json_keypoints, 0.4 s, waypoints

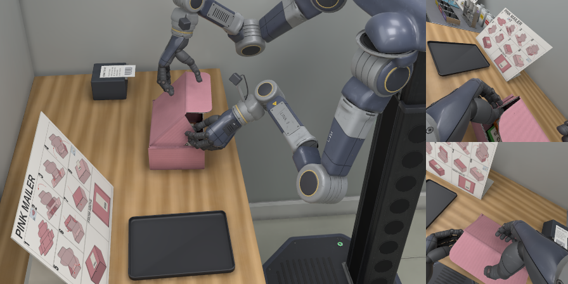R 493 -125 216, -40 24 -88, 91 2 -41, 70, tips 15 4 124, 21 89 125, 4 89 125, -13 90 122, -27 92 108. L 481 -21 125, 73 -51 -46, -44 -86 27, 3, tips 15 -37 125, 21 -54 125, 4 -56 126, -13 -50 122, -27 -51 109. Base. Camera 558 1268 1080, -8 -79 -61, -99 10 1
{"right": {"points": [541.0, -153.1, 322.1, 451.4, -125.7, 234.6, 533.7, -123.7, 197.5], "thumb": [14.7, 3.8, 124.5], "index": [21.2, 89.1, 125.4], "middle": [3.8, 89.3, 125.3], "ring": [-12.9, 90.1, 122.0], "little": [-27.2, 91.5, 108.4]}, "left": {"points": [393.5, 40.7, 179.9, 475.8, -30.7, 128.1, 485.8, -11.0, 122.0], "thumb": [15.3, -37.4, 125.0], "index": [21.2, -54.5, 125.3], "middle": [3.7, -56.1, 125.5], "ring": [-12.8, -50.0, 121.9], "little": [-27.2, -51.3, 108.8]}, "base": [0.0, 0.0, 0.000]}

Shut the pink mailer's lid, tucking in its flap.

{"right": {"points": [533.4, -139.7, 301.2, 444.6, -112.3, 212.9, 527.2, -110.5, 176.6], "thumb": [14.7, 4.6, 124.5], "index": [21.3, 88.6, 125.4], "middle": [3.8, 88.5, 125.3], "ring": [-12.9, 89.3, 122.0], "little": [-27.2, 90.9, 108.2]}, "left": {"points": [394.4, 40.7, 179.1, 476.9, -29.9, 127.0, 485.7, -12.8, 121.6], "thumb": [17.3, -60.7, 115.0], "index": [20.1, -44.6, 121.3], "middle": [4.4, -48.1, 121.7], "little": [-27.2, -51.8, 108.8]}}
